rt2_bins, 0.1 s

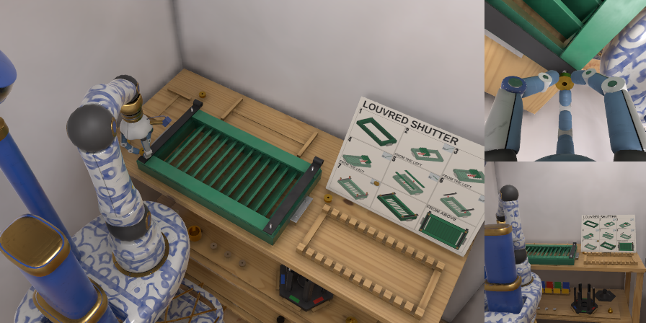R 296 169 88, 0 0 -100, -99 -14 0, 19, tips 0 -18 146, 15 9 146, -15 9 145. Base. Camera -328 -629 1220, 51 36 -78, 54 -84 -3

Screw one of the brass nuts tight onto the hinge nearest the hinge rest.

0 128 128 127 128 128 128 247 128 128 128 128 128 128 128 128 128 128 128 128
